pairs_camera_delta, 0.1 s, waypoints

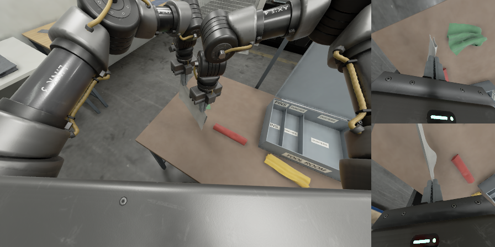R 73 -65 546, 0 53 85, 90 -37 23, 2. L -6 -206 636, -1 53 85, 90 -37 24, 2. Base. Head 2 58. Camera 1493, 0 -53 -85

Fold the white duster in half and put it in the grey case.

R: position x=+1 y=+0 z=+0 rotation rx=+0.3 ry=-0.3 rz=-0.6 grip=-2 | L: position x=+2 y=+0 z=+0 rotation rx=-0.1 ry=-0.4 rz=-0.4 grip=-2 | base forward=+0 left=+0 turn_left=-5.5 | head pan=+0.1 tilt=+0.0
